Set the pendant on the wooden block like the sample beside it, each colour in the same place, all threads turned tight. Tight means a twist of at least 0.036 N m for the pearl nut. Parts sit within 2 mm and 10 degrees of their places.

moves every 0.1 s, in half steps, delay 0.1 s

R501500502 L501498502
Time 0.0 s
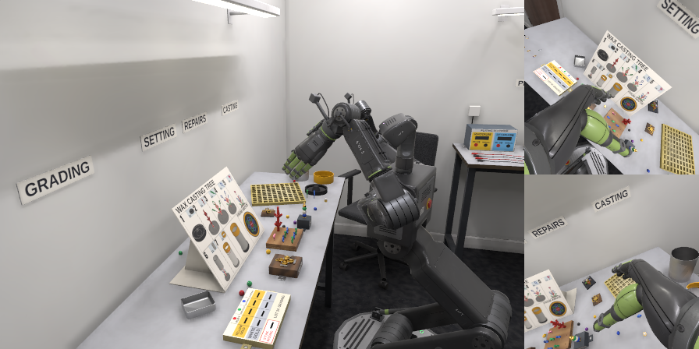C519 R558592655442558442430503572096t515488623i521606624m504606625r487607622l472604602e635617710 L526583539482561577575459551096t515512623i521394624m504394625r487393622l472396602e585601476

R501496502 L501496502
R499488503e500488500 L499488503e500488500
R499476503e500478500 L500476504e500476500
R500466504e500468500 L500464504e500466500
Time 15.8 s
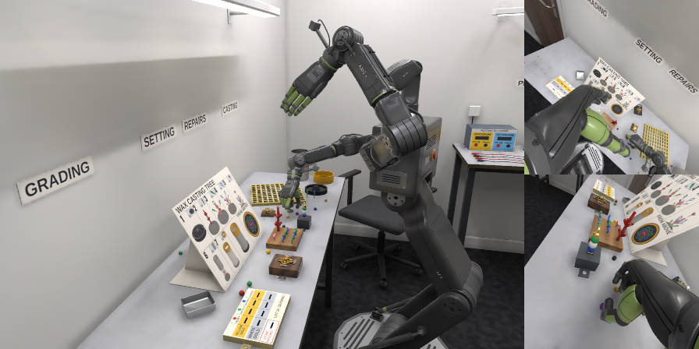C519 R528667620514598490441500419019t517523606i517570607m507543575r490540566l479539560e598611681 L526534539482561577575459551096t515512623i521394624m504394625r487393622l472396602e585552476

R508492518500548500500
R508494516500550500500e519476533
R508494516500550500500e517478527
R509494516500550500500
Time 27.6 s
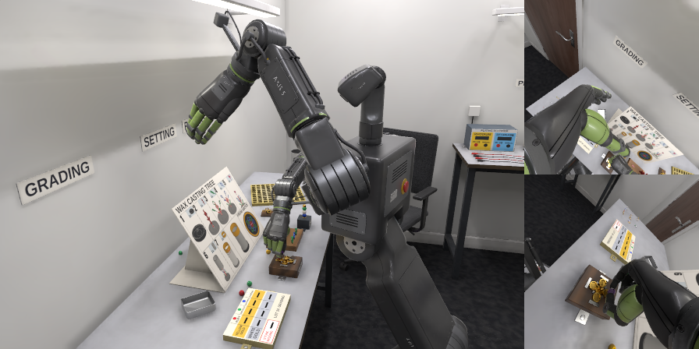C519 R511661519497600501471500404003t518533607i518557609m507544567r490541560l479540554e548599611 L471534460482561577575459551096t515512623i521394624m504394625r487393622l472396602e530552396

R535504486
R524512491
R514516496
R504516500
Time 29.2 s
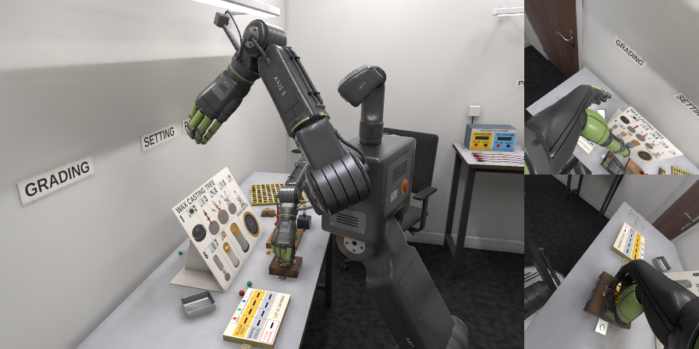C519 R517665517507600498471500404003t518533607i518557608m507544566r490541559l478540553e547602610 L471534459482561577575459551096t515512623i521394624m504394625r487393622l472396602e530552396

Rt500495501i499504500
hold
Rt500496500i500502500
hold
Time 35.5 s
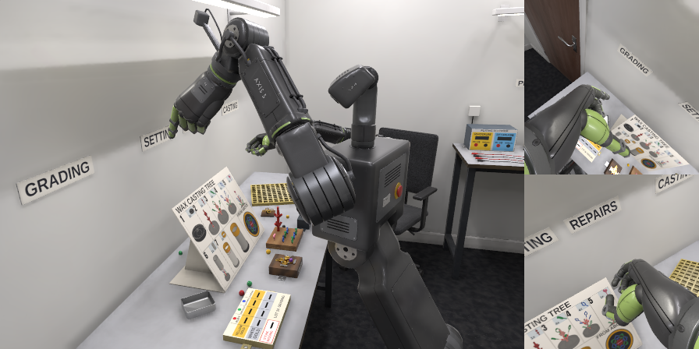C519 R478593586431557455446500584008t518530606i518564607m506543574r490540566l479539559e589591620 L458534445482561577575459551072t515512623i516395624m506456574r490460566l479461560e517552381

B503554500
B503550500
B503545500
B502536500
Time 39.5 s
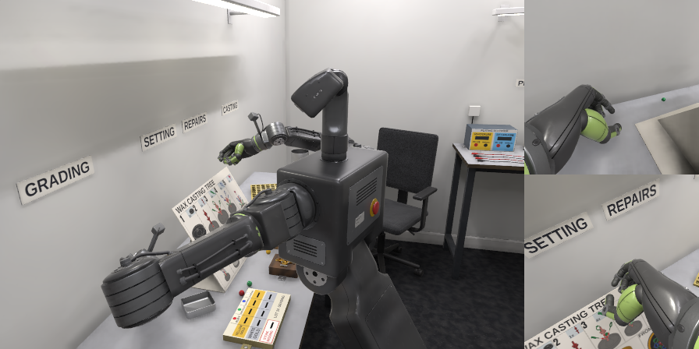C519 R459594564431558455446500584008t518530606i518564607m506543574r490540566l479539559e571591598 L412653486521573565595501468012t515472624i515434625m506456575r490460566l479461559e445590379

L480556575e449544576
L485546564
L489532547
L496516524
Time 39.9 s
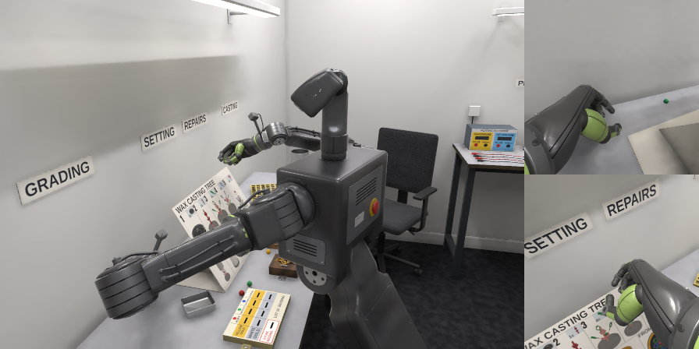C519 R459594564431558455446500584008t518530606i518564607m506543574r490540566l479539559e571591598 L408664500520573565595501469012t515472624i515434625m506456575r490460566l479461559e437599393

L499502507501500502500
hold
hold
hold
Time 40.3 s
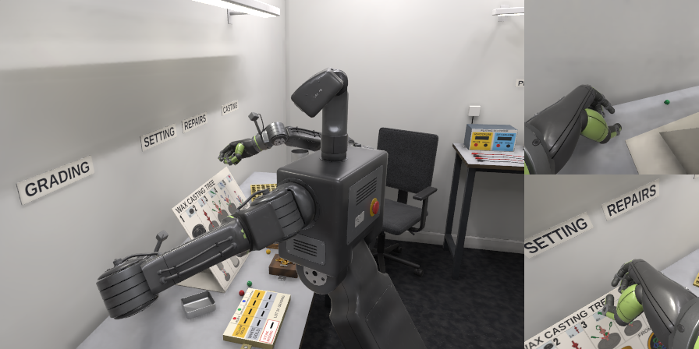C519 R459594564431557455446500584008t518530606i518564607m506543574r490540566l479539559e571591598 L408664501520573565595502469012t515472624i515434625m506456575r490460566l479461559e437600394

hold
L504498498
L504496498
hold
hold
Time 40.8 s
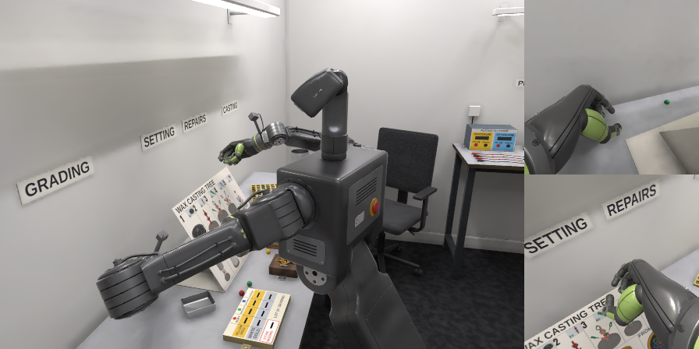C519 R459594564431557455446500584008t518530606i518564607m506543574r490540566l479539559e571591598 L408664501520573565595502469012t515472624i515434625m506456575r490460566l479461559e437600394

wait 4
L504502527502500499500
L505506555503502497500
L507508574503504497500
L507508578504502498500
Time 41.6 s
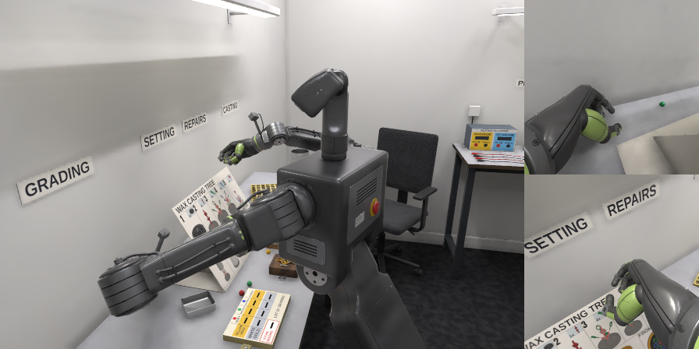C519 R459594564431558455446500584008t518530606i518564607m506543574r490540566l479539559e571591598 L409666511522571566595500467012t515472624i515434625m506456575r490460566l479461559e434603402

L510508579504502498500e483522567
L513506576504502498500e485518568
L517504576e489520571
L520504572
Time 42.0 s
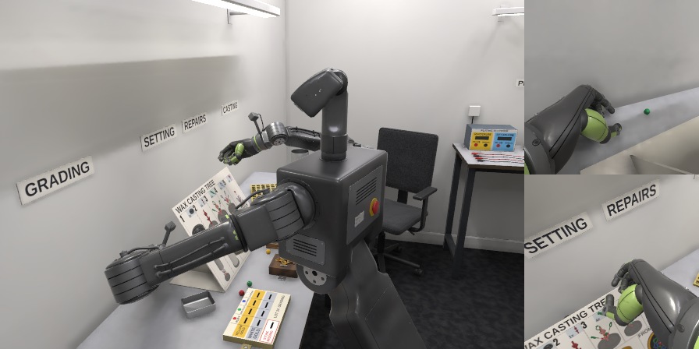C519 R459594564431557455446500584008t518530606i518564607m506543574r490540566l479539559e571591598 L411668528524570568594500466012t515472624i515434625m506456575r490460566l479461559e431608416

L518502562
L515504548
L511506533
L508506523
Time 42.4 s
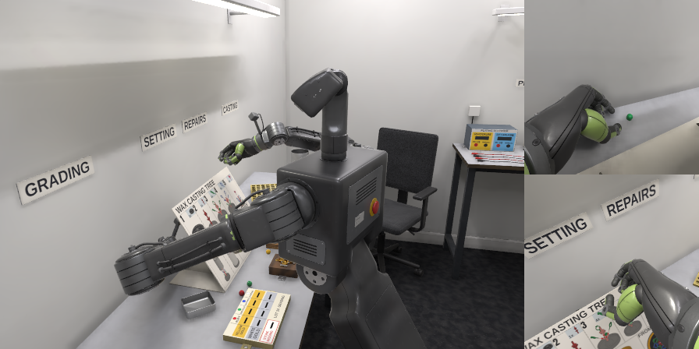C519 R459594564431557455446500584008t518530606i518564607m506543574r490540566l479539559e571591598 L414669539524570568594500466012t515472624i515434625m506456575r490460566l479461559e431611426

L505508511
L503512501
L503514497t499500500
Lt499495499i500504499m500500498r500500499
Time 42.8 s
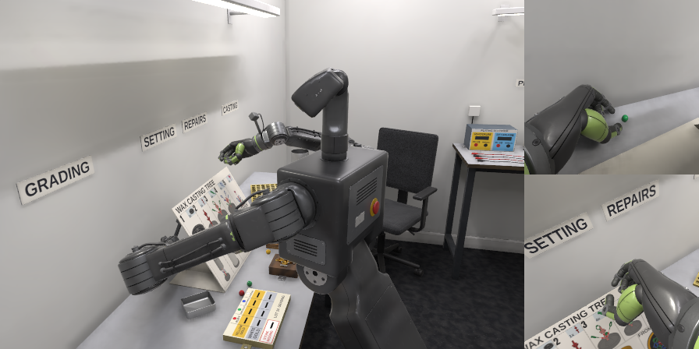C519 R460593564431557455446500584008t518530606i518564607m506543574r490540566l479539559e571591598 L415670541524569568594501466012t517472624i516435625m506456575r490460566l479461559e431613428

Lt499491498i501508498m500500497r500500497l500500497
Lt499488497i501512497m500500497
Lm500500497r500500497l501500497
Lt498496499i500504499m500500497r500500497l501499498
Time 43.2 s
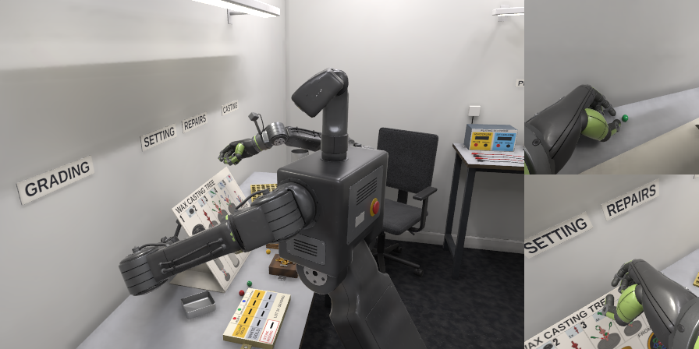C519 R459594564431557455446500584008t518530606i518564607m506543574r490540566l479539559e571591598 L415670541524569568594500466000t518462622i517445622m506456571r490460563l479460556e431613428

Lt498501501i500498501m500500497r500500497l501499498
Lt498504502i499495502m500500497r500500497l500500498
L503506497t498506502i499494502l500500498
L504498498t497507502i498493502m500501500r500499500l501500500
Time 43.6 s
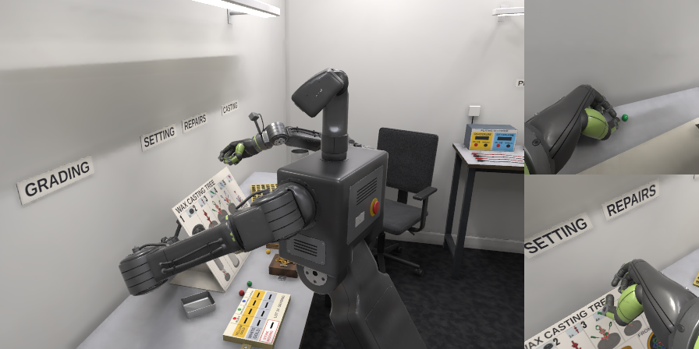C519 R460594564431557455446500584008t518530606i518564607m506543574r490540566l479539559e571591598 L415670541524569568594500466000t518462622i517445623m507456568r490460560l479460554e431613428

L505490502t497510502i498490502m500500502r500500502l500500502
L504490500t497510502i498490502r500499505l500501506
Lm500500502l500501505
Lm500500502r500499503
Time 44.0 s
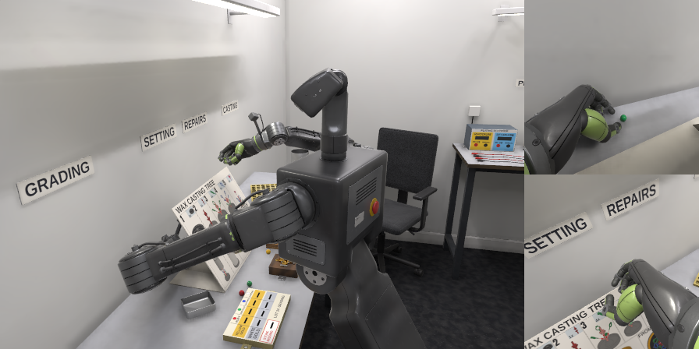C519 R459594565431557455446500584008t518530606i518564607m506543574r490540566l479539559e571591598 L415669541524570568594500466012t515473624i515434625m507456570r490460564l479461558e431612428

L502496499m500500502r500500502
Li500499500m500500502
Lm500500502
Lm500500502
Lm499500502
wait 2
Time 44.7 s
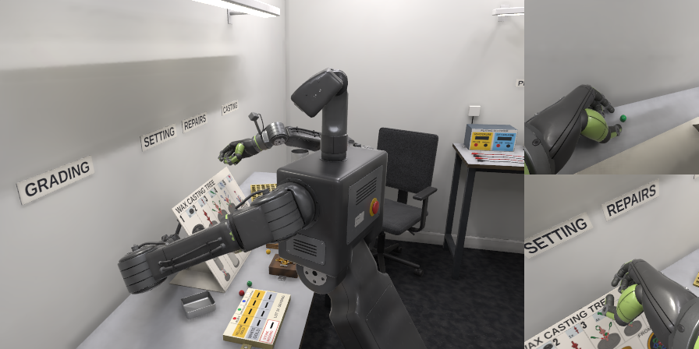C519 R459594564431557455446500584008t518530606i518564607m506543574r490540566l479539559e571591598 L415669541524570568594500466014t515474625i515432625m506457574r490460566l479461559e431612428

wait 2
L506498508
L510498517
L513500523e499498527
L509500520e499498527
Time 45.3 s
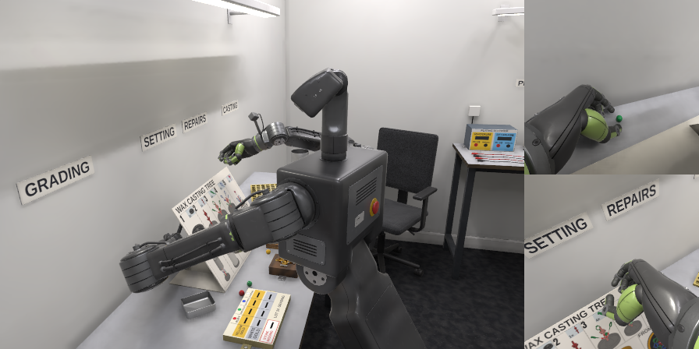C519 R459594564431557455446500584008t518530606i518564607m506543574r490540566l479539559e571591598 L417669544524569568594500466014t515474625i515432625m506457574r490460566l479461559e431613430

L505500511500502500500
L503500501
hold
Lt499494500i500505500
Lt499494500
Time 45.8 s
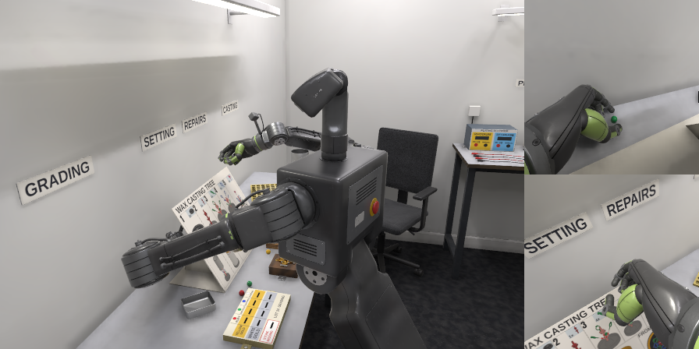C519 R459594564431557455446500584008t518530606i518564607m506543574r490540566l479539559e571591598 L417669546525569567594500465014t516474625i515432625m506457574r490460566l479461559e431612433

hold
Lt499494499i500505500
Lt499494499i500505500
Lt499495500i501505500
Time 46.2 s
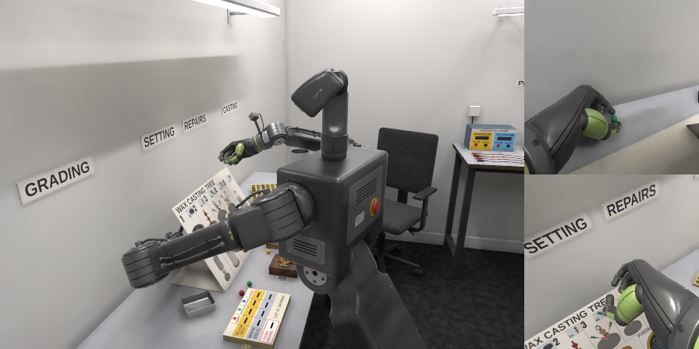C519 R459594564431557455446500584008t518530606i518564607m506543574r490540566l479539559e571591598 L418669546525569567594500465006t516468625i515437625m506457574r490460566l479461559e431612433

Lt499498500
L502498499t500497499i501505499m500500499r500500499
L502498499t500494497i501508497m501500497r500500497l500500497
L499496494t499496498i500505498
